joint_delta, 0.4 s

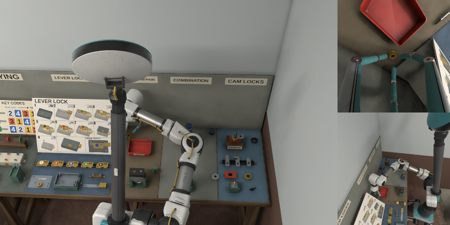R joints 125 7 -84 83 102 -87 -35, 688 164 41, 5 21 -98, -39 90 18, 44, tips 0 -29 200, 25 14 199, -24 14 200. Torso joints 108. Base. Camera -536 -409 1668, 64 18 -74, 23 -97 -3

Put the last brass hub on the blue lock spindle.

R514430476403521430548501t500500500i500500500m500500500 B500500500
